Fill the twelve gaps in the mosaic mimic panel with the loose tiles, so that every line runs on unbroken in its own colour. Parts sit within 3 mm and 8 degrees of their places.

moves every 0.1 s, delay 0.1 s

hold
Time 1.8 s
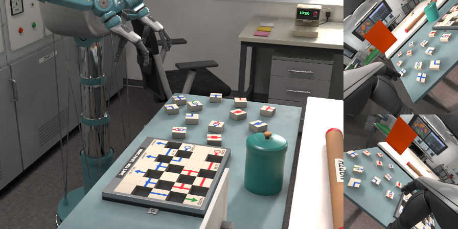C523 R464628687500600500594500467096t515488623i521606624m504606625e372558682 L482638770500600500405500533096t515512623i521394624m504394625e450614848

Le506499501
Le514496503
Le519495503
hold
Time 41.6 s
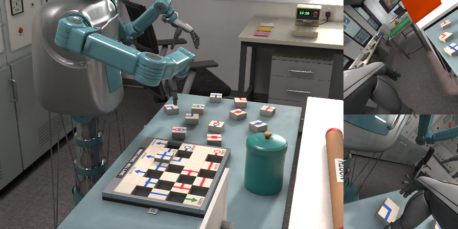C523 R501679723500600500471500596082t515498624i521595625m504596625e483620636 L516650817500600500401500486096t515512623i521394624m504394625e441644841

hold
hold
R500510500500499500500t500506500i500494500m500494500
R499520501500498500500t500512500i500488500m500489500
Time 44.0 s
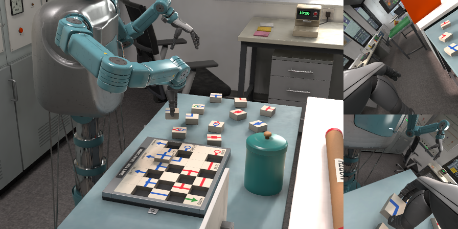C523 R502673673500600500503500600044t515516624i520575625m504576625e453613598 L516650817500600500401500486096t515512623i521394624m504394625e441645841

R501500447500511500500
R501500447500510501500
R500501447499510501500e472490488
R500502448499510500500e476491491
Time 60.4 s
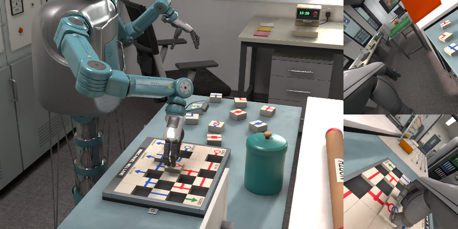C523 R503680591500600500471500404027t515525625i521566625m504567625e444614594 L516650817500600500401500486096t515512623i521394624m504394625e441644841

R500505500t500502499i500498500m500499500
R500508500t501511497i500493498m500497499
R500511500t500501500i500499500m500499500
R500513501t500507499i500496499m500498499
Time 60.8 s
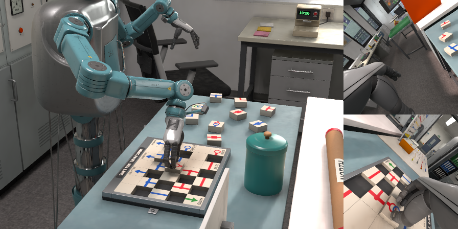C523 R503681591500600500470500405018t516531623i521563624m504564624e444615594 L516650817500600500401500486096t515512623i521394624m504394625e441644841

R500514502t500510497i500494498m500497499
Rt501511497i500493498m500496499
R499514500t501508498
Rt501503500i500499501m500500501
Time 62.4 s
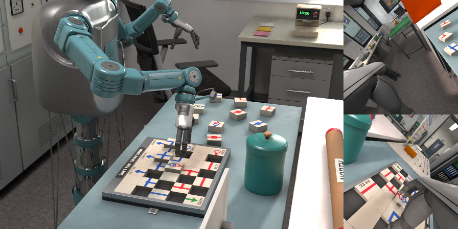C523 R515675610500600500479500402082t516498624i521595625m504596625e457617602 L516650817500600500401500486096t515512623i521394624m504394625e441644841

R528500545500495500500e535496526
R527500544500494500500e535490528
R528500543500494500500e531493530
R528501544501494500500e530494533
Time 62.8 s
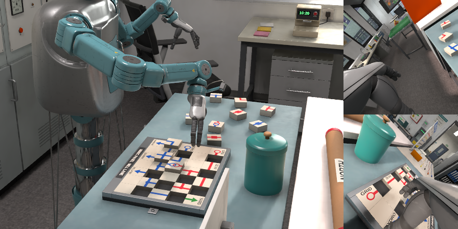C523 R526675629500600499487499401082t516498624i521595625m504596625e471615614 L516650817500600500401500486096t515512623i521394624m504394625e441644841

R527502544501494500500e529494536
R526502541500494499500e526496537
R522506534500495499500
R515510525500497500500
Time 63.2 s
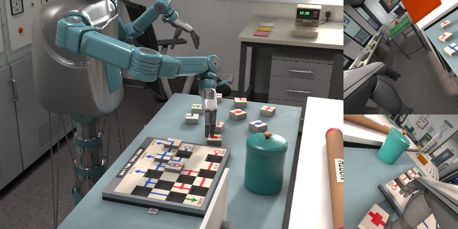C523 R537676646500600500495500400082t516498624i521595625m504596625e481613629 L516650817500600500401500486096t515512623i521394624m504394625e441644841

R508508513
hold
hold
hold
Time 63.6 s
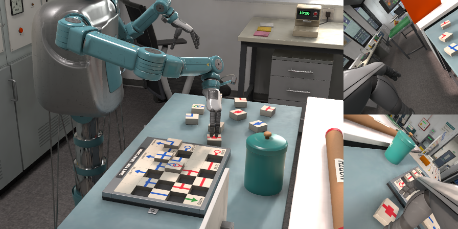C523 R539678650500600500496500400082t516498624i521595625m504596625e483615633 L516650817500600500401500486096t515512623i521394624m504394625e441644841

R500511500t500505500i500495500m500494500
R500521500t500511500i500489500m500488500
R500523500t500512500i500488500m500488500
R500517500t499511500i500489500m500488500
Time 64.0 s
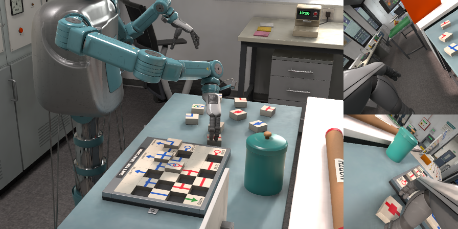C523 R539685649500600500496500400064t516507625i521586625m504586625e483618635 L516650817500600500401500486096t515512623i521394624m504394625e441644841

R500510500t499511500i500488500m500488500
Rt500510500i500488500m500488500
Rt500509500i500489500m500490500
R500498500t501504499i500497499m500500499
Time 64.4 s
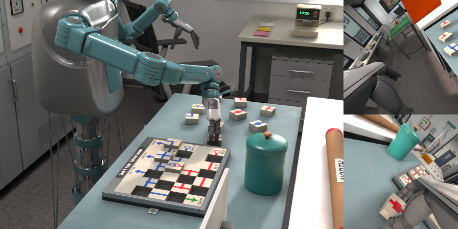C523 R539687650500600500496500400046t515513625i521575626m504575626e483619635 L516650817500600500401500486096t515512623i521394624m504394625e441644841

R500489500t501519497i500491498m500497499
R499478499500499500500t502532492i499483495m500493497
R497470492500495500500t502534491i499480495m500490497e495480480
R493469482500491500500t503535490i499476493m500486496
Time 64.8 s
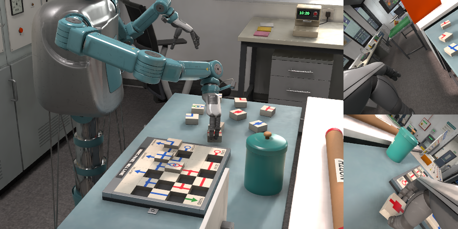C523 R538680648500600500499500400044t515516624i521575625m504576625e482615631 L516650817500600500401500486096t515512623i521394624m504394625e441644841

R490477471500486500500i499476494
R487488465500483500500
R486496462500481500500
R486499462500481500500
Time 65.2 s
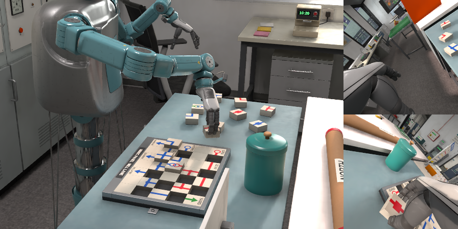C523 R534673635501600500522500402044t515516624i520575625m503575625e473610615 L516650817500600500401500486096t515512623i521394624m504394625e441645841

R486500463500481501500
R486500463500481501500e465490468
R486500462500481500500
R486500462500481500500
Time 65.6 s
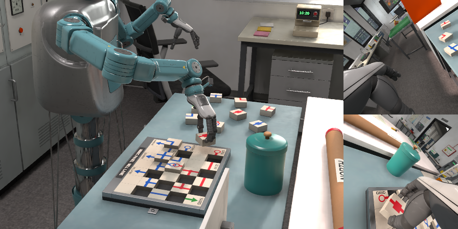C523 R528673619500600500548500412044t515516624i520575625m503575625e458606600 L516650817500600500401500486096t515512623i521394624m504394625e441645841

R486500462500481500500
R486500462500481500500
R486500462500481500500
R486500463500481500500
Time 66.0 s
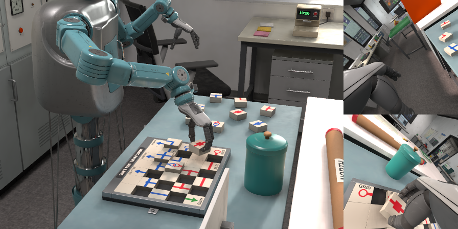C523 R522673603500600500571500429044t515516624i520575625m503575625e441604591 L516650817500600500401500486096t515512623i521394624m504394625e441645841

R486499462500481500500
R486500462501481500500
R486501462501480500500
R487502463500481500500
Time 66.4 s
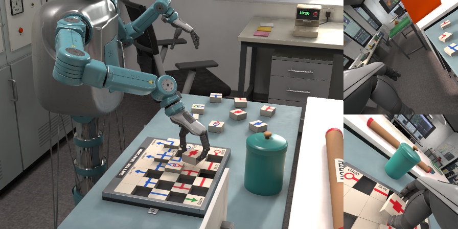C523 R517674587499600501587501451044t515516624i520575625m503575625e426603588 L516650817500600500401500486096t515512623i521394624m504394625e441645841

R488504466500483500500
R490506472500485499500
R494505482499491499500
hold
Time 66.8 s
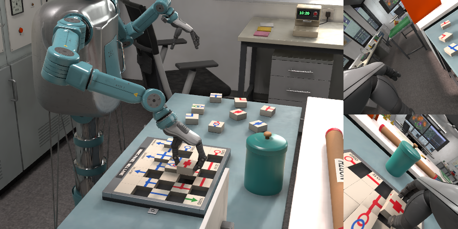C523 R513675576500600500595500470044t515516624i520575625m503575625e421602587 L516650817500600500401500486096t515512623i521394624m504394625e441644841

hold
Rt502534490
hold
R500503500500499500500
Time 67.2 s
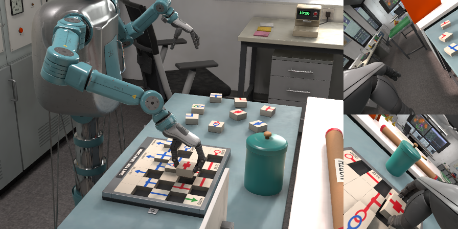C523 R513676575500600500595500470044t515516624i520575625m503575625e421603587 L516650817500600500401500486096t515512623i521394624m504394625e441644841

R499509500499498500500
R499514500
R500514500
R500512500
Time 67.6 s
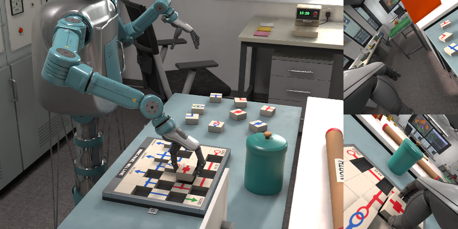C523 R513680575500600499596499472044t515516624i520575625m503575625e423604587 L516650817500600500401500486096t515512623i521394624m504394625e441644841

R500510500
R500510500
R499513499500500501500
R500512499
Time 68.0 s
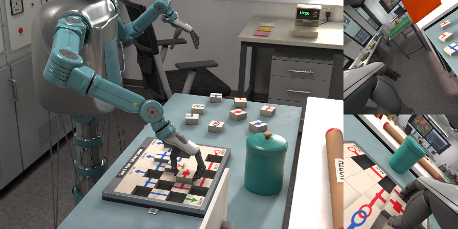C523 R513684575501600499596499472044t514516624i520574625m503575625e424605587 L516650817500600500401500486096t515512623i521394624m504394625e441644841

R500509500
hold
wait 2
R499503499t501518497i500488498m501494499
R499501499t500501500i500500501m500499500
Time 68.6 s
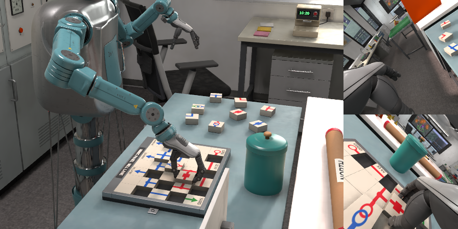C523 R513684575500600499596499472044t514515624i520574625m503575625e425605588 L516650817500600500401500486096t515512623i521394624m504394625e441645841

Rt500499500i500501500m500501500
R499498500t500499500i500502500m500502500
R499490501t500499500m500502500
R500482501501501500500t500498500i500502500m500502500
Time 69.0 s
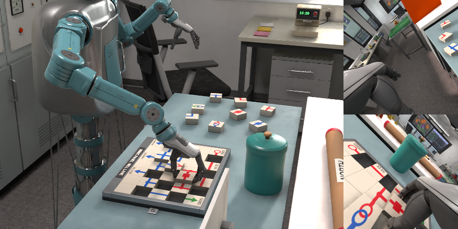C523 R513684575500600499596500472049t514513624i521577626m504577625e424604587 L516650817500600500401500486096t515512623i521394624m504394625e441645841

R500485501i500504500m500504500
Rt500499500i500503500m500503500
Rt501501500
R501500500
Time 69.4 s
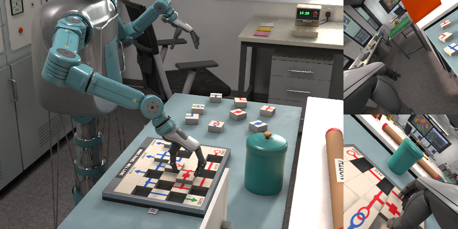C523 R513679576500600500596500471054t514511624i521580626m504580625e422603587 L516650817500600500401500486096t515512623i521394624m504394625e441644841

hold
Rt500501500
Rt500503500i501497500m501497500
R500502500t500509500i501491500m501491500
R500503500t500512500i500488500m500488500
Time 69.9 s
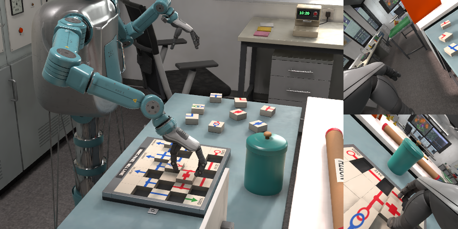C523 R513679576500600500596500471047t515515624i521577626m504577625e423604587 L516650817500600500401500486096t515512623i521394624m504394625e441644841

R500503500t500512500i500492500m500488500
R500503500t500509500i500493500m500495500
R500503500t500503500m500497500
R500503500t500499500
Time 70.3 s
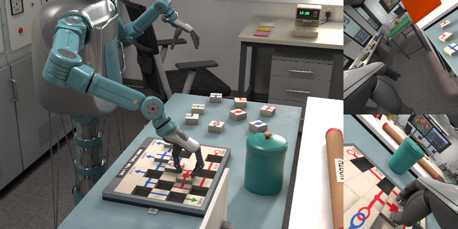C523 R513680576500600500596500471025t515527624i521567626m504567625e423604587 L516650817500600500401500486096t515512623i521394624m504394625e441644841

R500506500t500505498i500495498m500497499
R500509500t500502500i500500499m500499500e505498500
R499512500i500501500
R499515499t501502500i499500500
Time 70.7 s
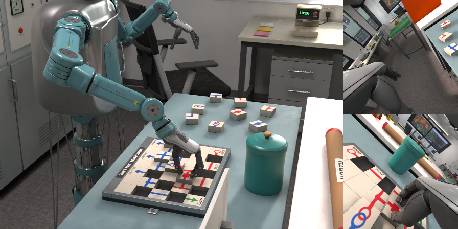C523 R513681576501600500596499471023t514527624i521565625m504565625e424603587 L515650817500600500401500486096t515512623i521394624m504394625e441645841

R499516499t501508498i499495499m500498499
Rt502513497i500491498m500496499
Ri500493498m500496499
hold
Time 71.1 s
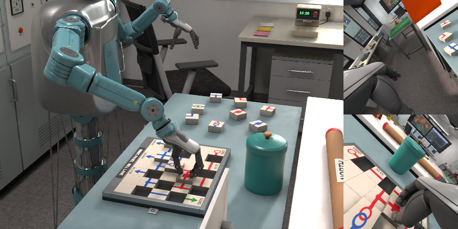C523 R513682576500600500596500471014t514531623i521558623m504562624e425603587 L515650817500600500401500486096t515512623i521394624m504394625e441645841

Rt502508499i499500500
R499510498t501502500i500504501m500503501
R499501498t500485504i501518504m500516503
R499494500t501471504i501527504m500524503
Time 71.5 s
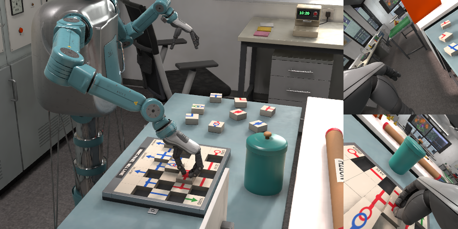C523 R513682576500600500596500471011t515535622i521560624m504563624e424603587 L516650817500600500401500486096t515512623i521394624m504394625e441645841

R500487504500499500500t500465502i500531502m500528502
R502484515500495499500t500474500i500528499m500520500
R504486530500490499500i500515499m500513499
R505492543500486500500t500494499i500506499
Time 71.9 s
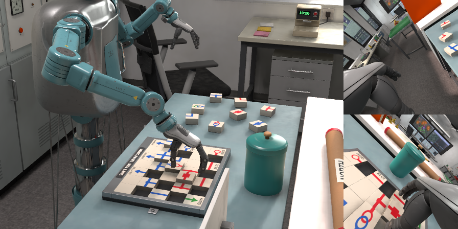C523 R513676582500600500598500478079t515500625i521595626m504592626e422602587 L516650817500600500401500486096t515512623i521394624m504394625e441645841

R506496552500483500500
R507499556500481500500
R507500558500481500500
R507500557500481500500
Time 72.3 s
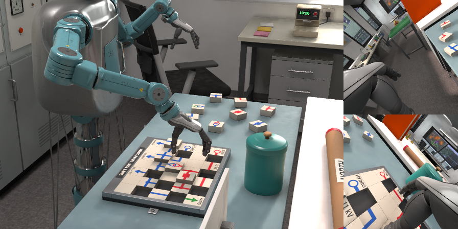C523 R516675605500600500600500504081t515499624i521595625m504595625e425603587 L516650817500600500401500486096t515512623i521394624m504394625e441645841

R507501557500481501500
R507501557501481501500e526499505
R507500558501481500500
R507499557500481499500
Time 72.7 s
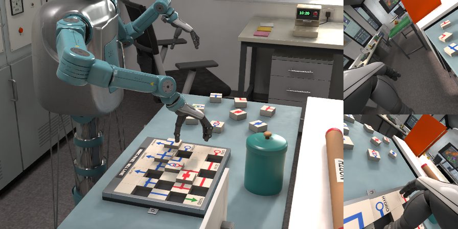C523 R519675629500600500595500531081t515499624i521595625m504595625e435603589 L516650817500600500401500486096t515512623i521394624m504394625e441644841

R506500557500481500500
R507500557501481500500
R507500557501481500500
R507501557500481500500e538500519
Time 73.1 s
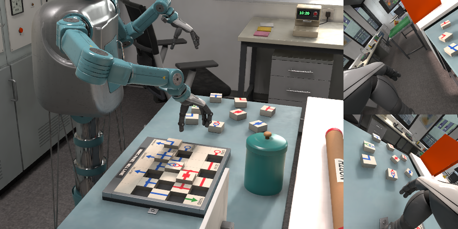C523 R521675653500600500583500556081t515499624i521595625m504595625e449605595 L516650817500600500401500486096t515512623i521394624m504394625e441644841

R507500557500481500500
R507500556500482500500
R507500556501482500500
R506500557501481500500
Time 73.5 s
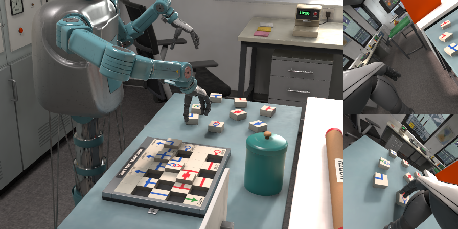C523 R524675677500600500565500576081t515499624i521595625m504595625e464606605 L516650817500600500401500486096t515512623i521394624m504394625e441644841

R507500557500481500500
R507500557500481500500e533502538
R507500557500481500500
R507500556500481499500
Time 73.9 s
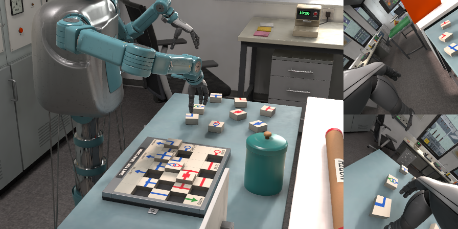C523 R526675701500600500541501591081t515499624i521595625m504595625e478607622 L516650817500600500401500486096t515512623i521394624m504394625e441645841

R506501556500482500500
R506504550501484500500
R505509541501487500500
R503510526500491499500
